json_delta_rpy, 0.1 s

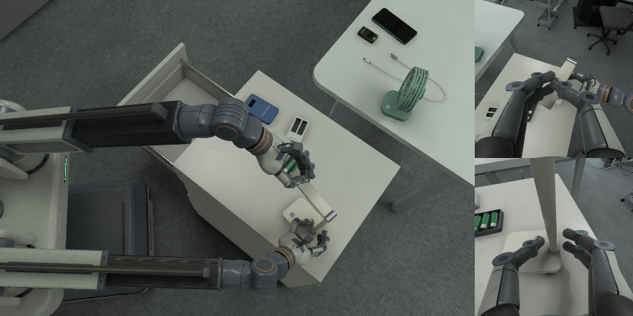R 871 -149 749, 70 46 -55, 54 -84 -1, 28, tips 0 -23 146, 12 22 147, -12 22 146. L 817 -59 982, 66 -35 -66, -46 -89 0, 0, tips 0 2 144, 12 -6 146, -12 -6 146. Camera 633 -299 1818, 4 34 -94, 99 -11 0

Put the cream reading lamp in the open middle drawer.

{"right": {"grip": 0.21, "thumb": {"thumb_x": 0.0, "thumb_y": 3.0, "thumb_z": 0.0}, "index": {"index_x": 0.0, "index_y": -2.4, "index_z": 0.0}, "middle": {"middle_x": 0.0, "middle_y": -1.7, "middle_z": 0.4}}}
